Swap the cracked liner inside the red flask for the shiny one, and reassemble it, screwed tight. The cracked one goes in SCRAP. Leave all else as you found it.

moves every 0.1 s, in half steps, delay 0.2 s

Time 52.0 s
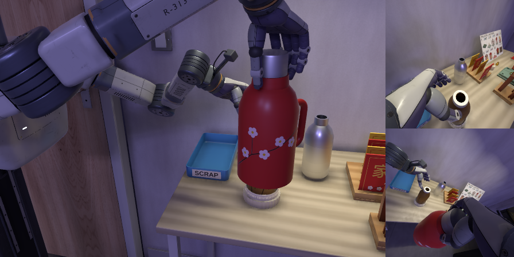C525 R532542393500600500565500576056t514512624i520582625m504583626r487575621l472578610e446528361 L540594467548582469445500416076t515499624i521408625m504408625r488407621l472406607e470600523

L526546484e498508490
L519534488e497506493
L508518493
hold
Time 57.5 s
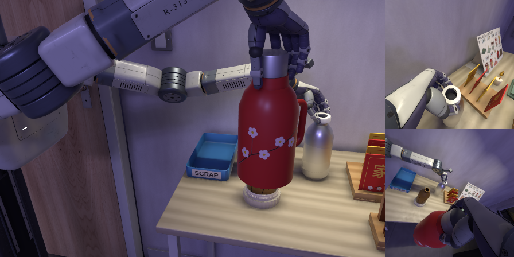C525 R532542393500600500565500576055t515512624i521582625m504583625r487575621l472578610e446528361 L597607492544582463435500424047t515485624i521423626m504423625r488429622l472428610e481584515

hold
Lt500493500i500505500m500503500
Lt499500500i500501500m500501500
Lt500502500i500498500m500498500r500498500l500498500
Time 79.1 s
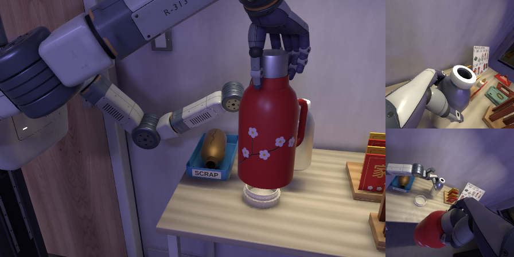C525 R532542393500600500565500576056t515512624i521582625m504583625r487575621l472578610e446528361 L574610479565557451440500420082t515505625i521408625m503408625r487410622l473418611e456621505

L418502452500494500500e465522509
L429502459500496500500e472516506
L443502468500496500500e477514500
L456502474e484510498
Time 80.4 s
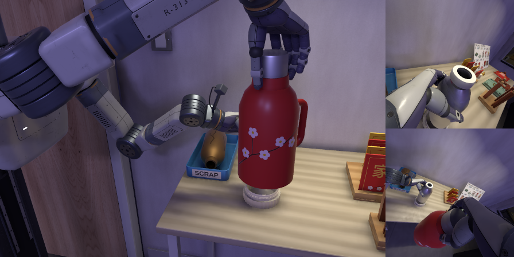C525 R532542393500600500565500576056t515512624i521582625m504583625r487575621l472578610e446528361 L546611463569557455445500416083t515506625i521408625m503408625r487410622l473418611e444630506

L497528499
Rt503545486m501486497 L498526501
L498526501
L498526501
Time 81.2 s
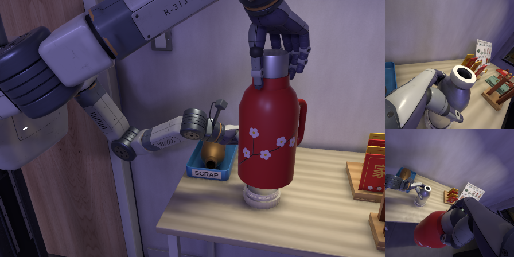C525 R532542394500600500565500576056t513512624i521582625m504583625r487575621l472578610e446528361 L546622463569557455445500416083t514506625i521408625m503407626r487410622l473418611e439632507

Rt504545486
L498500501
hold
hold
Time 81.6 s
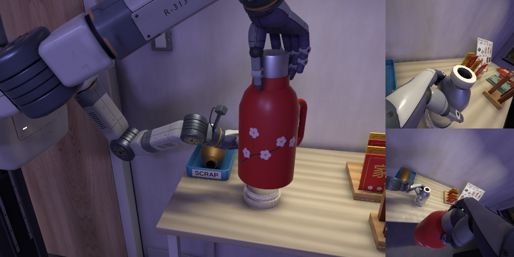C525 R532542393500600500565500576056t514512624i521582625m504583625r487575621l472578610e446528361 L546625463569557455445500416083t515505625i521408625m504407626r488410621l473418611e438632508

Lt500486503i500510501m500507500r500502500l500498499
Lt499500500i500501500m500501500r499500500l500500501
Lt500502500i500498500m500498500r500498500l500498500
Lt500502499i500497500m500496500r500496500l499495499
Rt505546486 L500500500t500507497i500489499m500486499r501483500l499484495
Lt500518491i500472489m500475491r500473492l499473487
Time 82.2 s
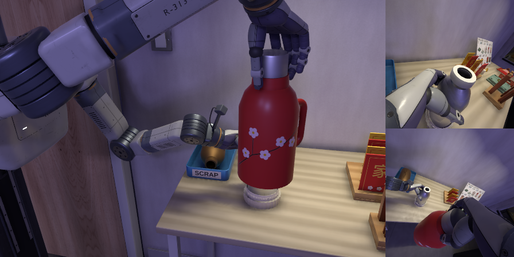C525 R532542393500600500565500576056t514512624i521582625m504583625r487575621l472578610e446528361 L546625463569557455445500416089t515509624i521405625m503405626r487408621l473417611e438632508

Lt501519490i500477490r500479492l499473484
Lt499511493i500487492l500482488
Lt499503497r500494496l500492494
Ll500496496
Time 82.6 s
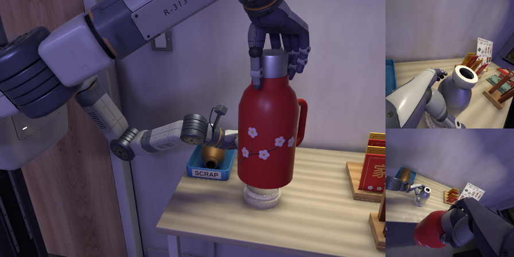C525 R532542393500600500565500576056t515512624i521582625m504583625r487575621l472578610e446528361 L546625463569557455445500416096t516524617i521382618m503383619r488384616l472394601e438632508

Ll499495496
hold
L491498505
L478496515
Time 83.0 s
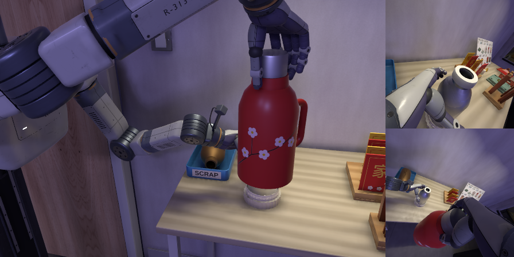C525 R532542393500600500565500576056t515512624i521582625m504583625r487575621l472578610e446528361 L546625463569557455445500416096t515526614i521380615m503379617r487379612l472385595e438632508

L458494529
L437492541
L422488538501500502500e447512546
L413484520501504502500e448510539
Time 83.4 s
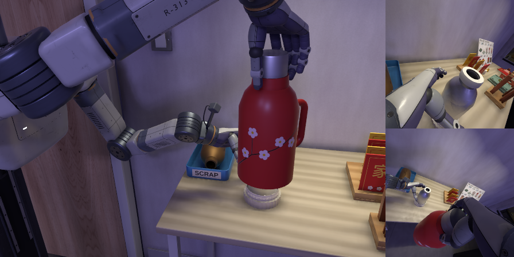C525 R532542393500600500565500576056t515512624i521582625m504583625r487575621l472578610e446528361 L540624467569557455445500416096t515526614i521380615m503379617r487378612l472383593e434634511

L423482482501508504500e466508513
L442484438504512505500e491508476
L463484407504514505500e515504449
L470484394504514505500e533496453
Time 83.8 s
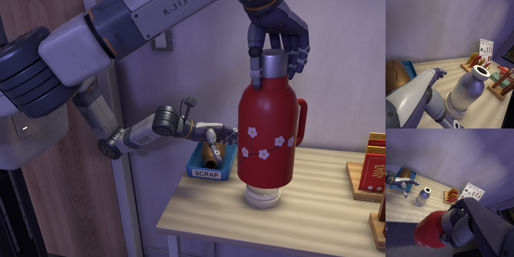C525 R532542394500600500565500576056t515512624i521582625m504583625r487575621l472578610e446528361 L524621468566559453442500418096t515526614i521380615m503379617r487378612l472383593e424636517

L470484394504516505500e549488464
L470484398504516505500e560480473
L470486400504514505500e564476471
L472486404504514505500e559476463
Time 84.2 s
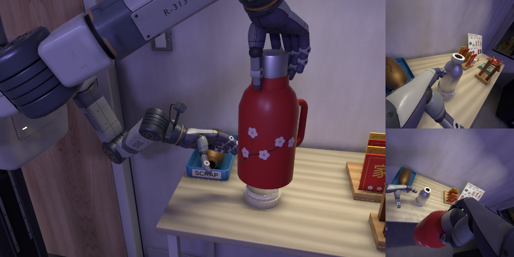C525 R532542393500600500565500576056t515512624i521582625m504583625r487575621l472578610e446528361 L517618446559562449434500425096t515526614i521380615m503379617r487378612l472383593e430635509

L475488411504514505500e540482453
L478488425503512503500e521490449
Rt502546485 L482490441501510504500e511492455
L486492456e508494465
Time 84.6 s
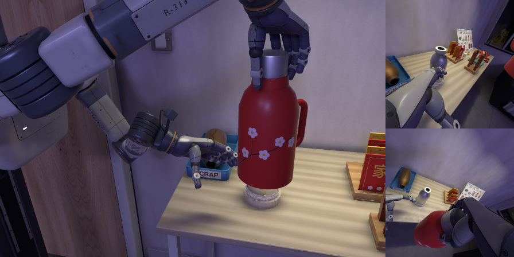C525 R532542393500600500565500576056t515512624i521582625m504583625r487575621l472578610e446528361 L512616427552566446428500431096t515526614i521380615m503379617r487378612l472383593e441631501

L490496474501504502500
L495498487
hold
hold
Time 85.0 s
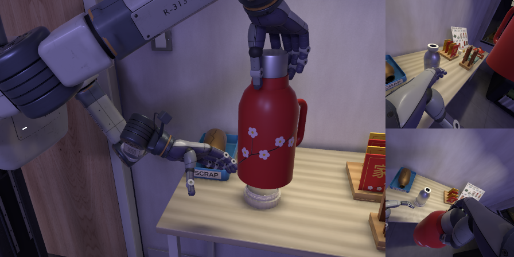C525 R532542393500600500565500576056t515512624i521582625m504583625r487575621l472578610e446528361 L509615419549567444425500434096t515526614i521380615m503379617r487378612l472383593e443630494

hold
B500502504
B500506517
B500513535
B500520551
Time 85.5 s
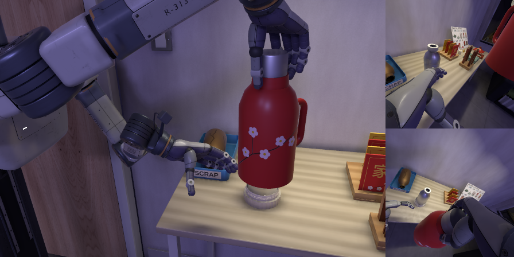C525 R532542395500600500564500577056t515512624i521582625m504583625r487575621l472578610e446528361 L509614420550567445426500433096t515526614i521380615m503379617r487378612l472383593e443630494

B501525562
B502526567
B503525565
L499498496 B504521557
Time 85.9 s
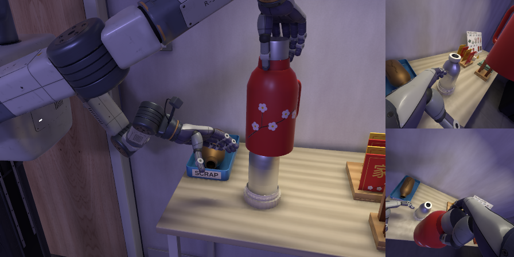C525 R541542429500600500552500586056t515512624i521582625m504583625r487575621l472578610e459528379 L515615450557567453437500423096t515526614i521380615m503379617r487378612l472383593e438630510

B504515543
B502509526
hold
hold
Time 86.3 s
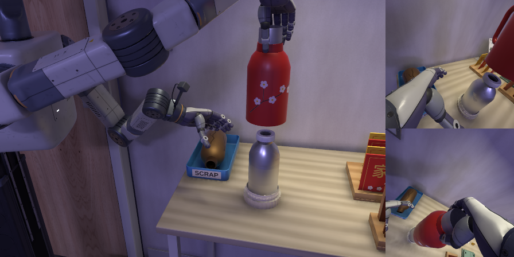C525 R546542461500600499539501592056t515512624i521582625m504583625r487575621l472578610e473528404 L517615478563567461448499415096t515526614i521380615m503379617r487378612l472383593e431630529

hold
hold
hold
hold
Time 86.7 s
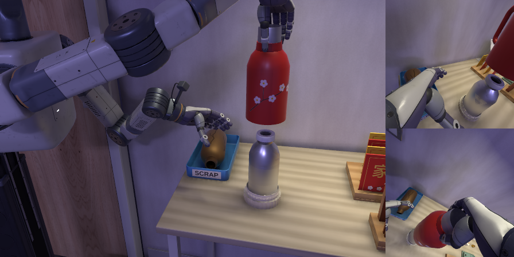C525 R546542463500600500538500593056t515512624i521582625m504583625r487575621l472578610e474528406 L516614480564567462449500414096t515526614i521380615m503379617r487378612l472383593e430630531

hold
hold
hold
hold
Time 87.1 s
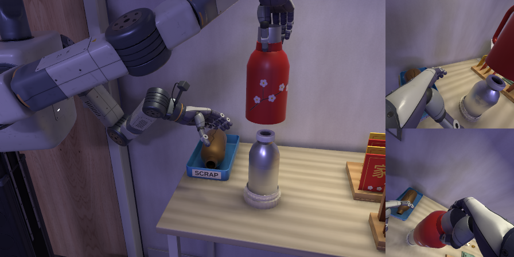C525 R546542464500600500538500593056t515512624i521582625m504583625r487575621l472578610e474528406 L516614481564567462449500414096t515526614i521380615m503379617r487378612l472383593e430630531

R500516496
R501534491500498500500
R500562489502488499500
R500578494502476499500
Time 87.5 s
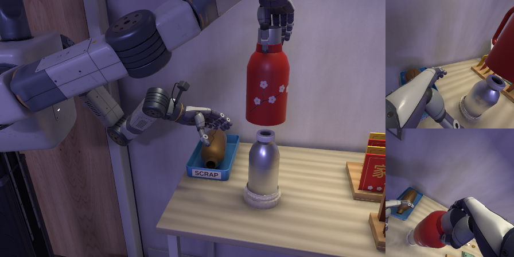C525 R546544463500600499538500593056t515512624i521582625m504583625r487575621l472578610e475528405 L516614481564567462449500414096t515526614i521380615m503379617r487378612l472383593e430630531

R501596497501466502500
R501600502501464502500
R499604503500464500500e512552508
R497604499500464500500e509546512
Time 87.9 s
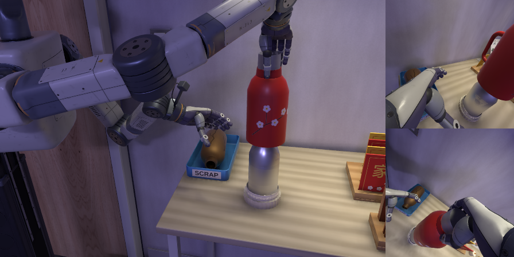C525 R546561462500600500521500598056t515512624i521582625m504583625r487575621l472578610e477538401 L516614481564567462449500414096t515526614i521380615m503379617r487378612l472383593e430630531

R499600498500464500500
R499594498500466500500
R500580500500472500500
R500568500500476500500
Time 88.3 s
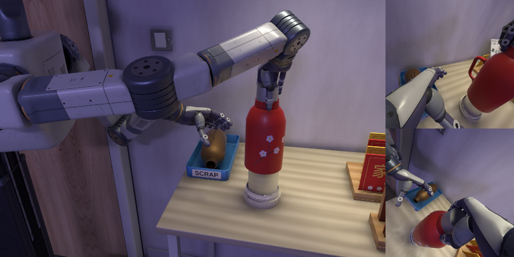C525 R546580462500600500498500600056t515512624i521582625m504583625r487575621l472578610e479549404 L516614481564567462449500414096t515526614i521380615m503379617r487378612l472383593e430630531

R498548501500482500500
R497532499499488498500
R499516498
R499506498500498500500
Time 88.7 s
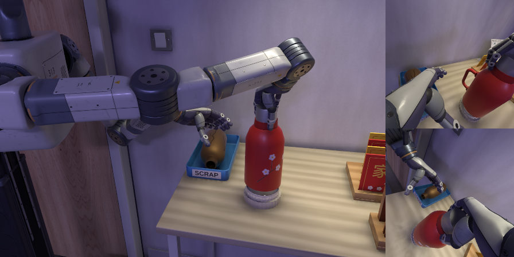C525 R546595462499600500480500598056t515512624i521582625m504583625r487575621l472578610e479555411 L516614481564567462449500414096t515526614i521380615m503379617r487378612l472383593e430630531

R500500500
hold
R501498502
hold
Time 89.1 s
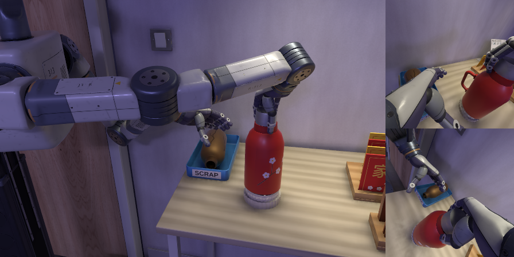C525 R546597461500600500478500598056t515512624i521582625m504583625r487575621l472578610e479556412 L516614481564567462449500414096t515526614i521380615m503379617r487378612l472383593e430630531

hold
hold
Rt504546486
hold
R497504499
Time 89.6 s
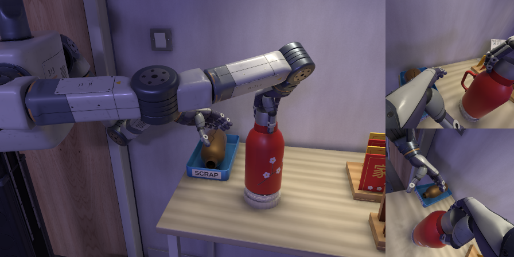C525 R546597462500600500478500598056t515512624i521582625m504583625r487575621l472578610e479556413 L516614481564567462449500414096t515526614i521380615m503379617r487378612l472383593e430630531

R497508499
R499514498
R500516500501498497500
R498518501
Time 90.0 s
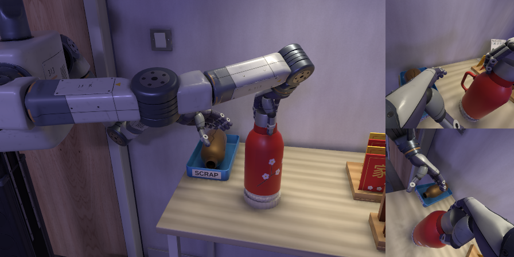C525 R546598461500600500478500598056t515512624i521582625m504583625r487575621l472578610e479557412 L516614481564567462449500414096t515526614i521380615m503379617r487378612l472383593e430630531

R500514500500500500500
R499508498
hold
hold
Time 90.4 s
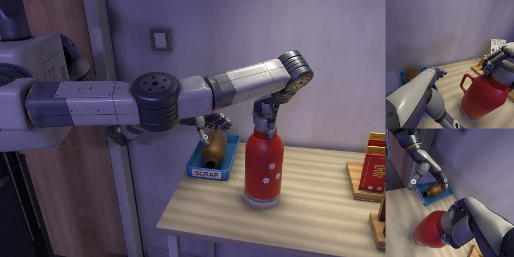C525 R546602461500600500478500598056t515512624i521582625m504583625r487575621l472578610e479559411 L516614481564567462449500414096t515526614i521380615m503379617r487378612l472383593e430630531

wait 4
R499496498
hold
hold
hold
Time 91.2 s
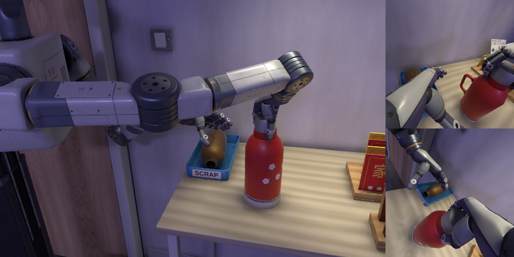C525 R546602461500600500478500598056t515512624i521582625m504583625r487575621l472578610e479559411 L516614481564567462449500414096t515526614i521380615m503379617r487378612l472383593e430630531

R501504502
R503512503500504500500
R503512503498524501500
R503512501498544501500e492520417
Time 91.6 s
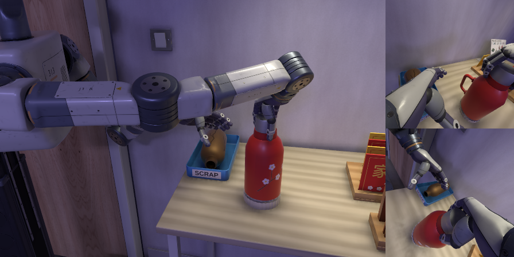C525 R546602461500600500478500598056t515512624i521582625m504583625r488575621l472578610e479559411 L516614481564567462449500414096t515526614i521380615m503379617r487378612l472383593e430630531

R504512499500566500500
R501512497500582500500
R500512500500592500500t502546486m501486498r500496500
R500512500501592502500
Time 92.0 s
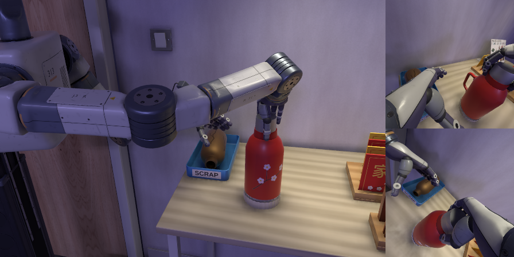C525 R546602462501600500512500599056t515512624i521582625m504583625r488575621l472578610e478561398 L516614481564567462449500414096t515526614i521380615m503379617r487378612l472383593e430630531

R500512500501590502500e488474457
R500514500501590502500e493470477
R502514499500594500500e499476498 Le502500499
R502514499500596500500
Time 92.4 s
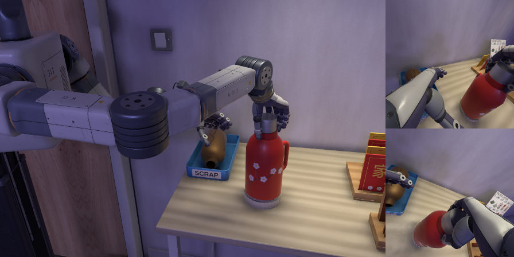C525 R546602462500600500562500578056t513512624i521582625m504583626r487576622l472578610e475559385 L516614481564567462449500414096t515526614i521380615m503379617r487378612l472383593e430630531

R502514499499604503500
R501514497499612503500t506545486m500485497r501495499
R503514497499618503500e521492588
R504514499498618501500e519496606
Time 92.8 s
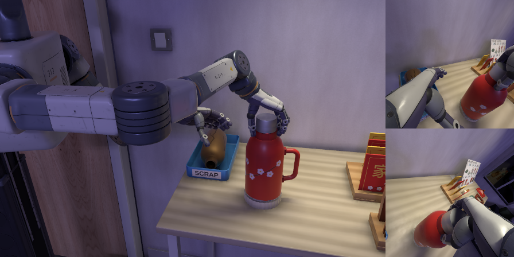C525 R547603463500600501597499523056t513512624i521582625m505583626r487576622l472578610e476555387 L516614481564567462449500414096t515526614i521380615m503379617r487378612l472383593e430630531

R501514497498620501500e513498617
R501512497499618503500
R499512498499604503500
R499512498499586503500
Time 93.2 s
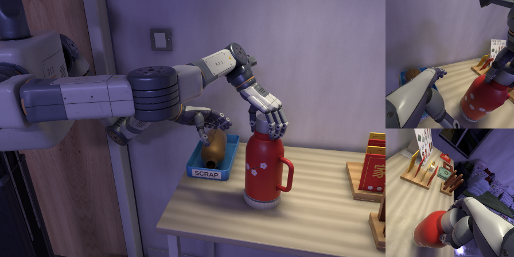C525 R547603462501600501577500436056t514512624i521582625m504583625r487575621l472578610e479553406 L516614481564567462450500414096t515526614i521380615m503379617r487378612l472383593e430629531

R497500499498554501500
R497488499500520500500
R498486501500478500500
R499486498500446500500e508482424
